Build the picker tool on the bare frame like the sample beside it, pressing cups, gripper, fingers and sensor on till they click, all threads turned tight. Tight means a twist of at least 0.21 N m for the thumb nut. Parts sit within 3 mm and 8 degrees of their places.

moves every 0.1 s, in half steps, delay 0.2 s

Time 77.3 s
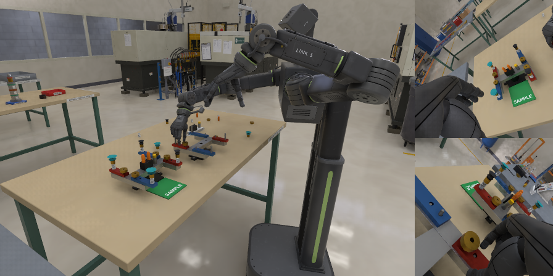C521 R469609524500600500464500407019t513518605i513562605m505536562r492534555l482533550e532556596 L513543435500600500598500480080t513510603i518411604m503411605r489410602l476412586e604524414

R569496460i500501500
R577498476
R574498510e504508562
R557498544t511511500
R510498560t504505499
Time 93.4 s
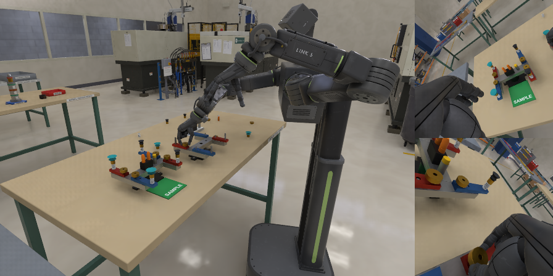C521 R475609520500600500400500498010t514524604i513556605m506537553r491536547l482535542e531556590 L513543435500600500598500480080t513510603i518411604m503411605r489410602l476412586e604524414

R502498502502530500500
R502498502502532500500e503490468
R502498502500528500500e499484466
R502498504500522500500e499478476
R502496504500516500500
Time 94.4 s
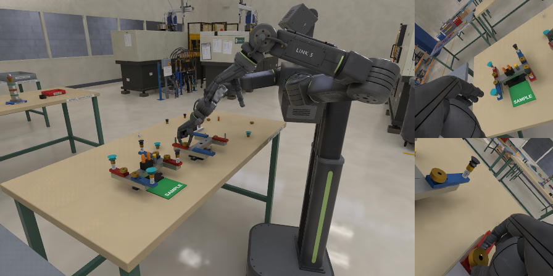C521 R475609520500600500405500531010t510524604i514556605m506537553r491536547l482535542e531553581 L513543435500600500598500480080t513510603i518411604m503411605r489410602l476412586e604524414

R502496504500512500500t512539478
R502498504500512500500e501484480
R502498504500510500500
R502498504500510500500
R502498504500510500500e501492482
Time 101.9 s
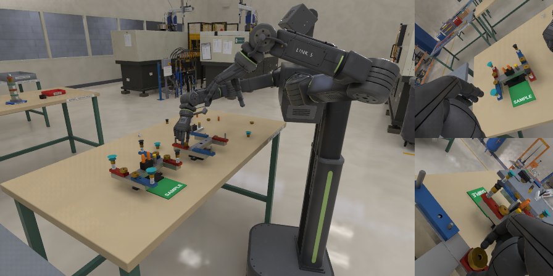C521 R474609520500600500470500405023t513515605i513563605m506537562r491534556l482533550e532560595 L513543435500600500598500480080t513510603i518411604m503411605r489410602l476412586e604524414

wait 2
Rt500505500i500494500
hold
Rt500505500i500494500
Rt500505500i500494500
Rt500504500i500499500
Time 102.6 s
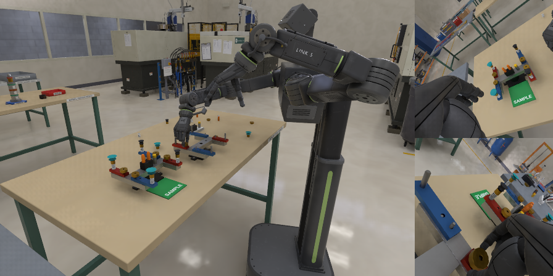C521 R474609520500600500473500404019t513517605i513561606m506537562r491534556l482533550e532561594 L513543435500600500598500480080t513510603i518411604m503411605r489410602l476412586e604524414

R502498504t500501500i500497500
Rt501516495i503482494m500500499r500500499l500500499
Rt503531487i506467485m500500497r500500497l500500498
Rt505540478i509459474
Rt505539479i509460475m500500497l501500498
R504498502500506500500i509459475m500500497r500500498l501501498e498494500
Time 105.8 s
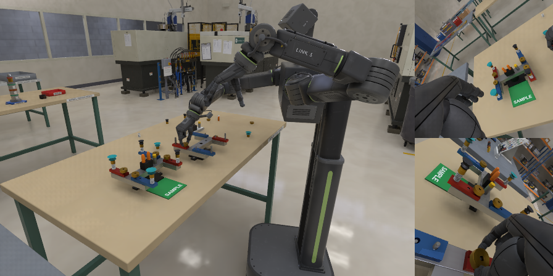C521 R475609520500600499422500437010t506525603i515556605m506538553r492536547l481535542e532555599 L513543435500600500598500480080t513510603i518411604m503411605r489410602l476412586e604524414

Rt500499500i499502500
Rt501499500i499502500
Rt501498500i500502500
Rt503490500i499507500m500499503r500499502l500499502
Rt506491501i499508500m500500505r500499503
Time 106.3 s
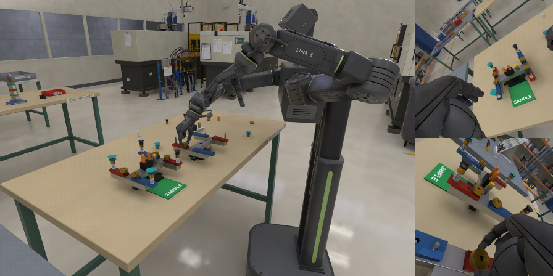C521 R475609520500600500422500438014t504522603i515559606m506538553r492536547l481535542e532555599 L513543435500600500598500480080t513510603i518411604m503411605r489410602l476412586e604524414

Rt506495501i498505500m500500505r500498506l501498505
Ri498500500m499500505l500499502
Ri499497500m499499504l501499504
Rt502501500m500499503r500500502l501499503
Rr500500502
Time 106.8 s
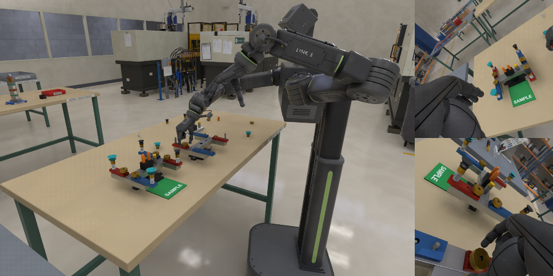C521 R475609520500600500421500438025t511514604i513566606m506537559r492534552l482533546e532555599 L513543435500600500598500480080t513510603i518411604m503411605r489410602l476412586e604524414

Rm500500501
Rr500500502l500500501
hold
R502496502t500499500i500501500
R502472502t500493500i500507500
R504440504t500492500i500508500
R507412522
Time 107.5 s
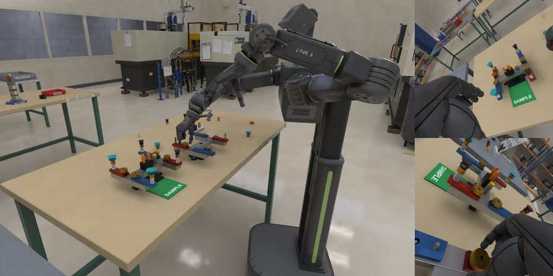C521 R475609520500600500421500438024t513514604i513564606m505537562r492533556l482532550e532555599 L513543435500600500598500480080t513510603i518411604m503411605r489410602l476412586e604524414

R512400548e504446552
R517424584e513458580
R522458613e525472605
R524492635
R527512643
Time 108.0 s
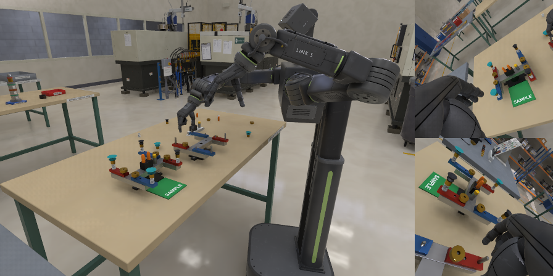C521 R476594526500600500421499438034t513507604i513572606m505537562r492533556l482532550e532547606 L513543435500600500598500480080t513510603i518411604m503411605r489410602l476412586e604524414

R527520643
R529524643
R529526643e569510602
R529526645e575508596
R527526645e577506586
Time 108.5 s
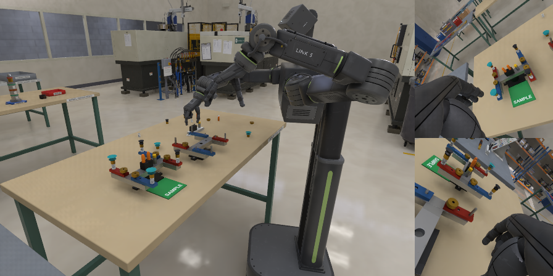C521 R481595557500600499421499438035t513507604i513572606m505537562r492533556l482532550e542548631 L513543435500600500598500480080t513510603i518411604m503411605r489410602l476412586e604525414

R527526643e581508580
R526524641e582508571
R526524641e582508563
R526524641e580504556
R527524643
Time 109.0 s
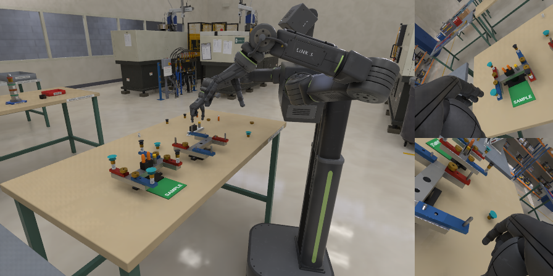C521 R486601587500600499421499438035t513507604i513572606m505537562r492533556l482532550e559550649 L513543435500600500598500480080t513510603i518411604m503411605r489410602l476412586e604524414

R525524643
R526524641
R524524641
R526524641
R524524641
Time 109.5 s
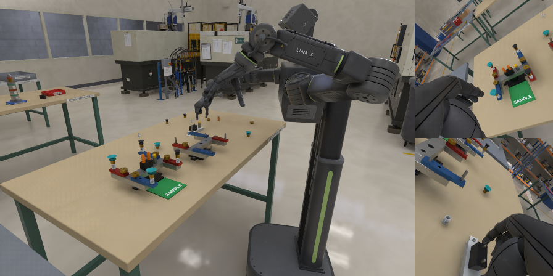C521 R491606617500600499421500438035t513507604i513572606m505537562r492533556l482532550e575551660 L513543435500600500598500480080t513510603i518411604m503411605r489410602l476412586e604524414

R526522641e538502513
R526522641e528502509
R526524641e518504505
R524524641e510510500
R524522639e498514496
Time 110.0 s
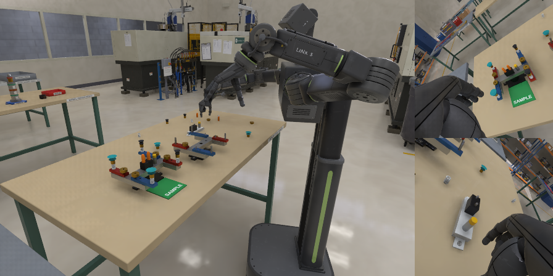C521 R496611643500600499421500438035t513507604i513572606m505537562r492533556l482532550e585553663 L513543435500600500598500480080t513510603i518411604m503411605r489410602l476412586e604524414

R522520621e486510494
R519516597e482512493
R512510562
hold
hold
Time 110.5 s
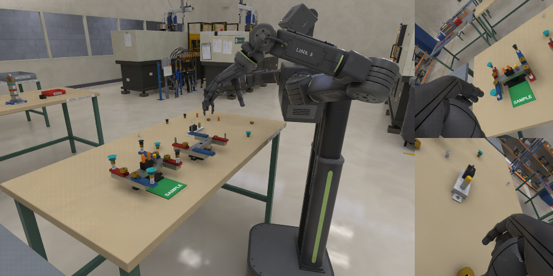C521 R501616672500600499421499438035t513507604i513572606m505537562r492533556l482532550e585555663 L513543435500600500598500480080t513510603i518411604m503411605r489410602l476412586e604524414

hold
R502498500502500500500
hold
hold
R498516500t500505500i500497500
R496532500t500506500i500496500
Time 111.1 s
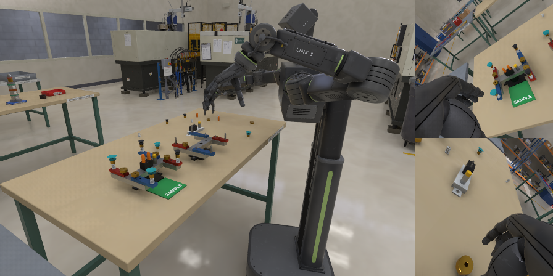C521 R501616674500600500421500438035t513507604i513572606m505537562r492533556l482532550e584556662 L513543435500600500598500480080t513510603i518411604m503411605r489410602l476412586e604524414

R496546500
R498548500t500504500i500496500
R500540500t500504500i500495500
R502530500i500495500
Rt500504500i500494500
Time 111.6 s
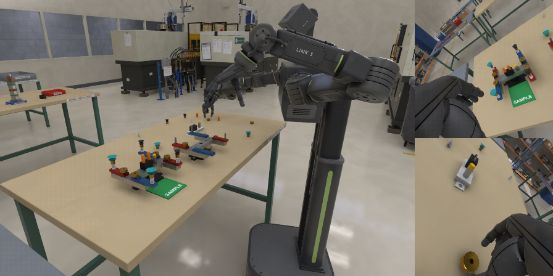C521 R501621674500600500422500438027t513512604i513568606m505537562r492533556l482532550e581559661 L513543435500600500598500480080t513510603i518411604m503411605r489410602l476412586e604524414

Rt500504500i500494500
R502500500t500504500i500494500
Rt500504500i500494500
Rt500504500i500493500
Rt500502500i500498499
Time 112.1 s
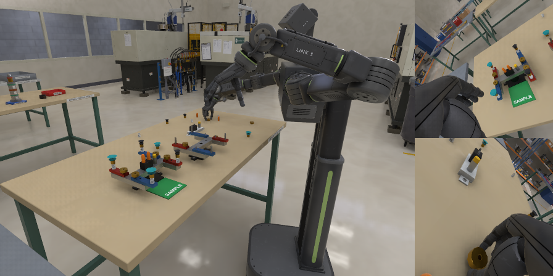C521 R501627674500600500421500438017t513518604i513559606m505537562r492533556l482532550e580561660 L513543435500600500598500480080t513510603i518411604m503411605r489410602l476412586e604524414

Rt500506499i500492498r500500499
Rt501514496i502486495m500500497r500500498l500500498
Rt502519495i503482494r500500497
Rl501500498
Rt501519495i502482494m500500497r500500498l501501498
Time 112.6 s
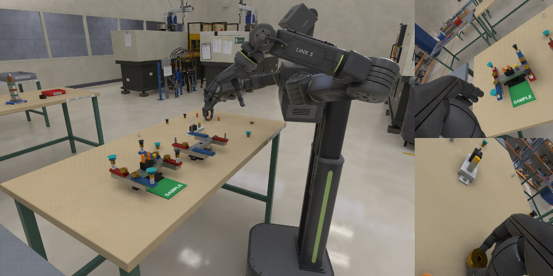C521 R501627674500600500421500438014t513520605i513555605m505537562r492534555l482532550e580561660 L513543435500600500598500480080t513510603i518411604m503411605r489410602l476412586e604524414

Ri502482494r500500498
R500498498m500500497r500500498l500500498
hold
Rm500500498r500500498l500500498
hold
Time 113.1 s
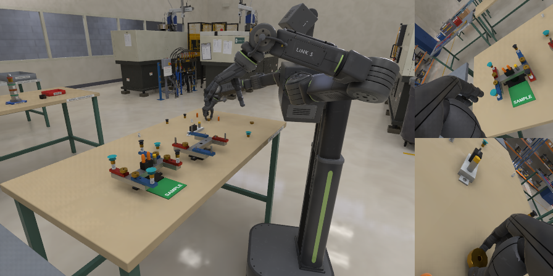C521 R501627674500600500421500438012t512521605i513555605m505537557r492534551l483533546e580561660 L513543435500600500598500480080t513510603i518411604m503411605r489410602l476412586e604524414

Rm500500498r500500498l500501498
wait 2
R501476480500498502500t503518495m500501499r500501499l500501499
R501456456
R499450420500494500500
R500458388500492500500e531468517
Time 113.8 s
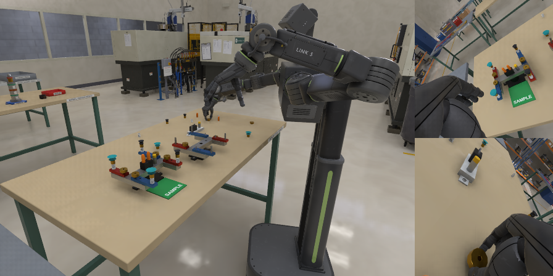C521 R500626674500600500422500438013t512521605i513555605m505537554r492534548l482534543e580560660 L513543435500600500598500480080t513510603i518411604m503411605r489410602l476412586e604524414

R500468366500490500500r499501499
R500472358500490500500
R499476356498490500500
R499478356498490500500
R497478354498490500500
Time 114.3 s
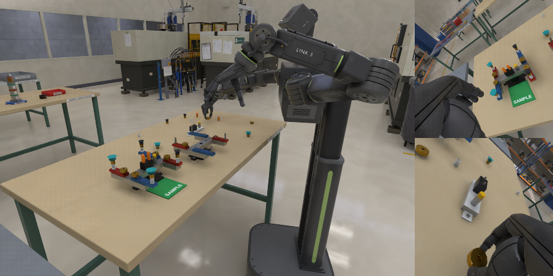C521 R500618652500600501425501434013t513521605i513555605m505538553r492535547l482535543e587555663 L513543435500600500598500480080t513510603i518411604m503411605r489410602l476412586e604524414

R497478354498490500500e464494489
R497478354498490500500t501519494r500501500e456494485
R497476356500492500500e449494482
R500478358500492500500e443494478
R500478358500490500500
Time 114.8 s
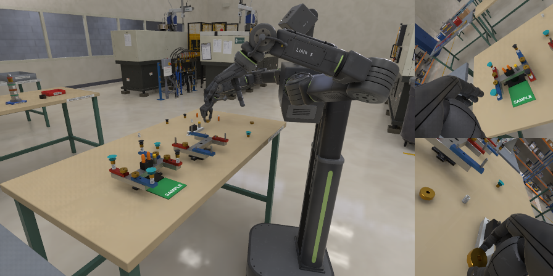C521 R498613622500600501430500429013t513521605i513555605m505538553r491535547l482535543e582553662 L513543435500600500598500480080t513510603i518411604m503411605r489410602l476412586e604524414

R500478358498490500500
R498476358498490500500
R498476358498490500500
R498478358500490500500
R500478358500490500500e416500433
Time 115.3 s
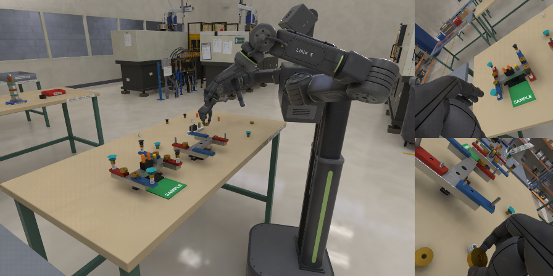C521 R498609592500600501434501424013t513521604i513555605m505538553r491536547l482535543e569553656 L513543435500600500598500480080t513510603i518411604m503411605r489410602l476412586e604524414

R500478362500492500500e420498428
R500480382498492500500e432494434
R501484408
R502490446
R501494476
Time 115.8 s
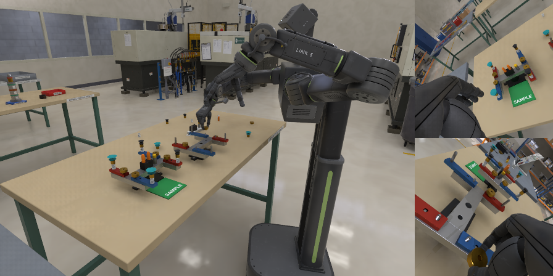C521 R497605563500600501440501420013t513521604i513555605m505538553r491536547l482535543e552553642 L513543435500600500598500480080t513510603i518411604m503411605r489410602l476412586e604524414

hold
hold
hold
hold
hold
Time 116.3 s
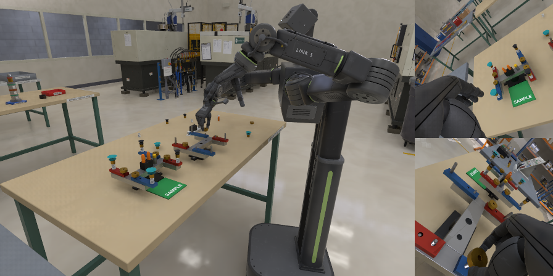C521 R496604556500600501441501420013t513521604i513555605m505538553r491536547l482535543e548553638 L513543435500600500598500480080t513510603i518411604m503411605r489410602l476412586e604524414

hold
hold
R504500504
hold
hold
R502498502
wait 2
R502500502
R500506502
R498510504
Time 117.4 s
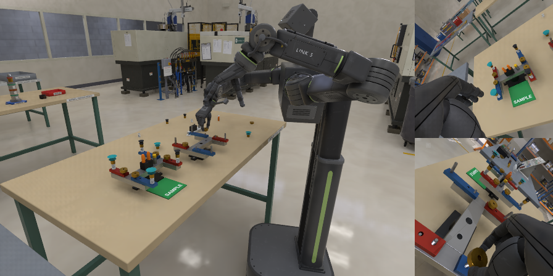C521 R496604556500600501441501420013t513521604i513555605m505538553r491536547l482535543e548553638 L513543435500600500598500480080t513510603i518411604m503411605r489410602l476412586e604524414

R500512504
R500512504
R502514502
R502514502
R504512500
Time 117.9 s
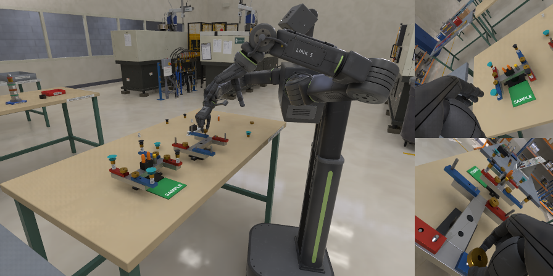C521 R496606556500600501441501420013t513521604i513555605m505538553r491536547l482535543e548554638 L513543435500600500598500480080t513510603i518411604m503411605r489410602l476412586e604524414

R502508502
hold
hold
Rt500514497i502486496
R500498502t500505499i501495499
R500496502t500499500i500501500
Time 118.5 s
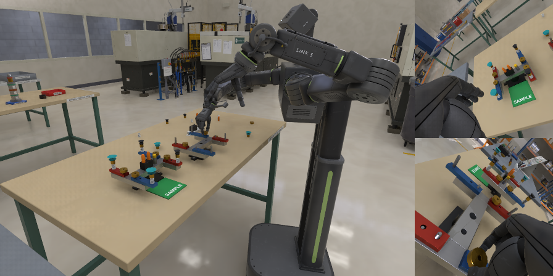C521 R496608556500600500441501420013t513521604i513555605m505538553r491536547l482535543e548555638 L513543435500600500598500480080t513510603i518411604m503411605r489410602l476412586e604524414

R502496502t500499500i500501500
R502496502t500499500i500502500
R502490502t500498500i500502500
R496470504500498500500t500495500i500506500m500500501r500499501l500500501
R484450512500496500500t500491500i500510500m500499505r500499504l501498502
R453450531500492500500t500494500m500500505r500499503l500498504
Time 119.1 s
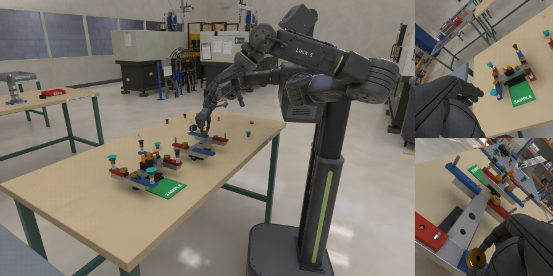C521 R496608556500600501441501420017t513518605i513557606m505538553r491536547l482535543e548555638 L513543435500600500598500480080t513510603i518411604m503411605r489410602l476412586e604524414

R424464552500488500500m500500505r500499506l500499503
R416480557498488502500m500500504r500499504
R427490548498490502500m500499504r500500504l500500501
R457496531r500500502l500500501
Rl500500501
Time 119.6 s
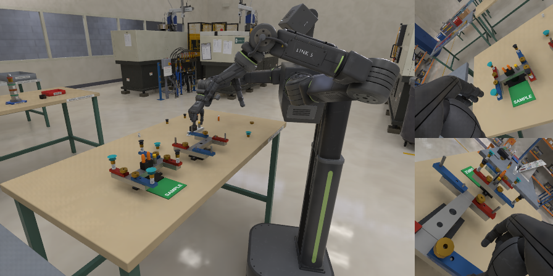C521 R485600563501600501445501416029t513511605i513568606m505537560r492534553l482533547e547552637 L513543435500600500598500480080t513510603i518411604m503411605r489410602l476412586e604524414

Rl501500501
Rl501500501
Rl500500501
Rl500500502
R504504506
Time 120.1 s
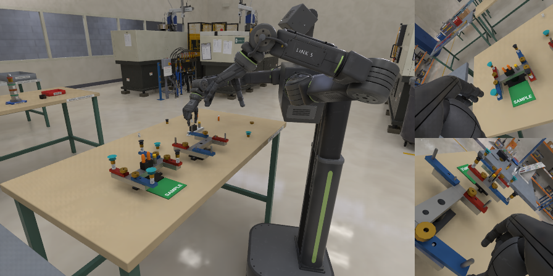C521 R480599567500600500447500415029t513511605i513568606m505536562r492534555l482533548e546553636 L513543435500600500598500480080t513510603i518411604m503411605r489410602l476412586e604524414

R508514512
R508524516e506504508
R508536512
R506534510
R506522510
R506508510
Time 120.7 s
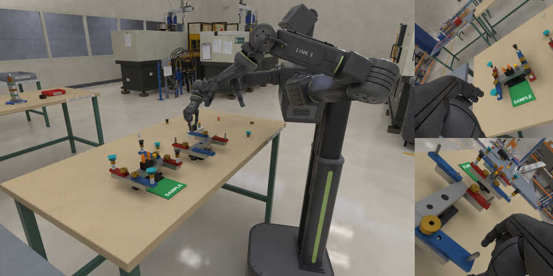C521 R480603568500600500447500415029t513511605i513568606m505536562r492534555l482533550e547553637 L513543435500600500598500480080t513510603i518411604m503411605r489410602l476412586e604524414

R508500510
R508500508
R506500508
hold
hold
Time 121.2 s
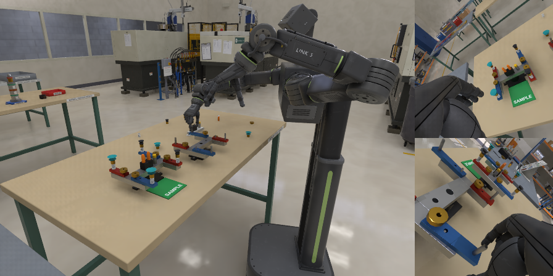C521 R481606570500600500447500415029t513511605i513568606m505536562r492534555l482533550e549555639 L513543435500600500598500480080t513510603i518411604m503411605r489410602l476412586e604524414

hold
R514480492
R529464477
R555464452500498500500
R574480434
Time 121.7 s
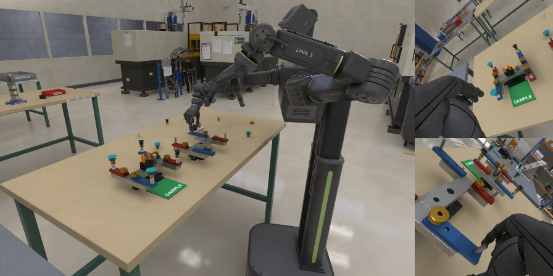C521 R482606570500600500447500415029t513511605i513568606m505536562r492534555l482533550e549555639 L513543435500600500598500480080t513510603i518411604m503411605r489410602l476412586e604524414

R576496432
R562500442
R539502465
hold
hold
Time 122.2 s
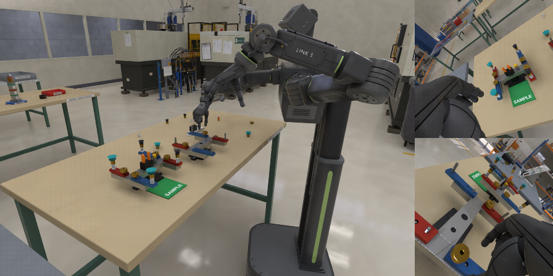C521 R494602558500600500448500415029t513511605i513568606m505536562r492534555l482533550e549552639 L513543435500600500598500480080t513510603i518411604m503411605r489410602l476412586e604524414

R504498502
R504498502
hold
R502506502
R502520502
R502532502
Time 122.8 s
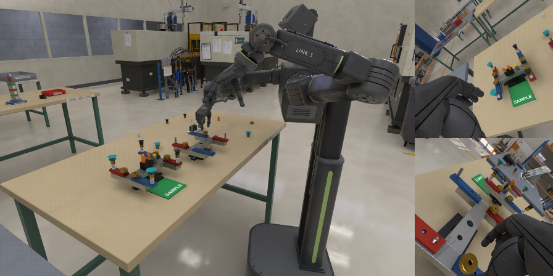C521 R497602556500600500448500415029t513511605i513568606m505536562r492534555l482533550e548553639 L513543435500600500598500480080t513510603i518411604m503411605r489410602l476412586e604524414

R504534502e502510500
R504526502
hold
hold
hold
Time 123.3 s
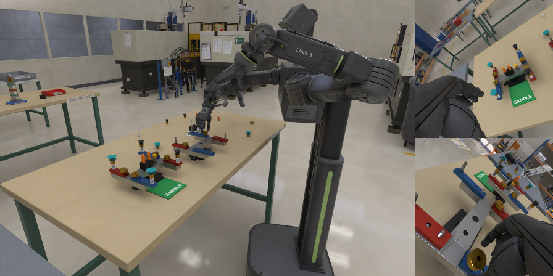C521 R497607556500600500448500415029t513511605i513568606m505536562r492534555l482533550e549555639 L513543435500600500598500480080t513510603i518411604m503411605r489410602l476412586e604524414

hold
R502500502t500505500i500495500
hold
Rt500505500i500495500
Rt500502500
Rt500507499i500491499m500500499r500500499l500500499
Rt500502499i500497499m500501500r500500501l501500500
